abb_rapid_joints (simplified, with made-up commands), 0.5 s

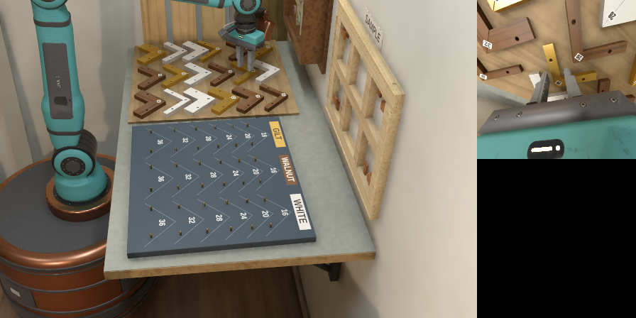R joints 6 -1 104 1 77 -44, 638 -58 58, 0 1 -100, -61 79 0, 30. Camera 254 -1600 946, 18 76 -62, 97 -23 0
MoveAbsJ [5.9,-1.4,103.6,0.6,77.5,-43.9], v10, fine, tool0;
g_MoveTo 29.9;

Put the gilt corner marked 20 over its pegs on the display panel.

MoveAbsJ [6.1,-1.0,103.2,0.2,77.5,-44.0], v20, fine, tool0;
